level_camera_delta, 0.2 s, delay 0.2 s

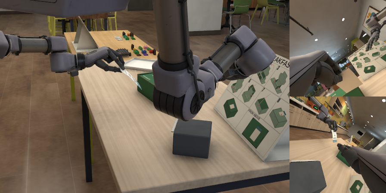R 215 390 1022, -15 97 17, -51 -22 83, 29, tips 56 104 74, 30 143 97, 5 154 102, -20 144 98, -44 120 88. L -87 357 1250, 80 58 19, -56 82 -13, 0, tips 15 -40 124, 21 -51 126, 5 -52 124, -12 -43 56, -28 -40 51. Base. Camera 1345, 0 35 94, 100 -1 0

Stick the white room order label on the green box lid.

R500500499500500500499t500500500i500500500m500499501r500501499l500502497 L500501499500500500500t501493498i499506498m500502499r500500500l500500500 B572523624
